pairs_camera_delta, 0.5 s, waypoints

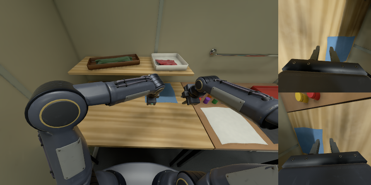R 289 47 602, 0 37 93, 0 93 -37, 34. L 65 47 603, -1 37 93, 0 -93 37, 34. Base. Head 0 42. Camera 550, 0 -74 -67

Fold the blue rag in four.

R: position x=+4 y=-7 z=+99 rotation rx=+0.8 ry=+0.2 rz=-0.3 | L: position x=-3 y=-10 z=+100 rotation rx=+1.3 ry=+0.3 rz=+0.1 | base forward=+0 left=+0 turn_left=+0.0 | head pan=+0.0 tilt=+0.1
